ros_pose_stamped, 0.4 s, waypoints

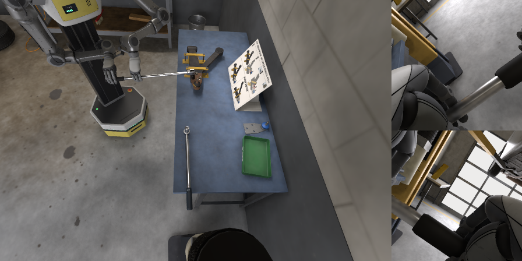R 365 -44 72, 46 -25 -85, 65 -56 51, 5, tips 17 40 134, 25 61 135, 6 61 135, -11 62 131. L 445 82 82, -3 11 -99, -78 62 10, 5, tips 17 -40 134, 24 -62 135, 6 -61 135, -11 -62 131. Base. Camera 1351 -324 1025, -32 39 -87, 69 72 7
right_pose: {position: {x: 0.3650, y: -0.0441, z: 0.0717}, orientation: {x: 0.870, y: 0.413, z: 0.161, w: 0.218}}
right_gripper: {position: 0.0046}
right_thumb: {thumb_x: 0.0169, thumb_y: 0.0404, thumb_z: 0.1343}
right_index: {index_x: 0.0250, index_y: 0.0614, index_z: 0.1354}
right_middle: {middle_x: 0.0065, middle_y: 0.0610, middle_z: 0.1350}
right_ring: {ring_x: -0.0113, ring_y: 0.0618, ring_z: 0.1313}
left_pose: {position: {x: 0.4450, y: 0.0820, z: 0.0821}, orientation: {x: -0.435, y: 0.899, z: 0.058, w: 0.011}}
left_gripper: {position: 0.0053}
left_thumb: {thumb_x: 0.0168, thumb_y: -0.0399, thumb_z: 0.1344}
left_index: {index_x: 0.0245, index_y: -0.0618, index_z: 0.1354}
left_middle: {middle_x: 0.0060, middle_y: -0.0610, middle_z: 0.1348}
left_ring: {ring_x: -0.0111, ring_y: -0.0619, ring_z: 0.1309}
base: {forward: 0.0000, left: 0.0000, turn_left: 0.000}

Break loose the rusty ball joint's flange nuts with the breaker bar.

right_pose: {position: {x: 0.3650, y: -0.0433, z: 0.0745}, orientation: {x: 0.870, y: 0.413, z: 0.160, w: 0.218}}
right_gripper: {position: 0.0000}
right_thumb: {thumb_x: 0.0207, thumb_y: 0.0577, thumb_z: 0.1278}
right_index: {index_x: 0.0235, index_y: 0.0515, index_z: 0.1319}
right_middle: {middle_x: 0.0065, middle_y: 0.0615, middle_z: 0.1358}
right_ring: {ring_x: -0.0119, ring_y: 0.0593, ring_z: 0.1303}
left_pose: {position: {x: 0.4208, y: 0.0511, z: 0.0808}, orientation: {x: -0.432, y: 0.901, z: -0.006, w: 0.043}}
left_gripper: {position: 0.0048}
left_thumb: {thumb_x: 0.0168, thumb_y: -0.0394, thumb_z: 0.1343}
left_index: {index_x: 0.0244, index_y: -0.0613, index_z: 0.1352}
left_middle: {middle_x: 0.0060, middle_y: -0.0611, middle_z: 0.1349}
left_ring: {ring_x: -0.0111, ring_y: -0.0623, ring_z: 0.1309}
base: {forward: -0.0001, left: 0.0000, turn_left: 0.000}
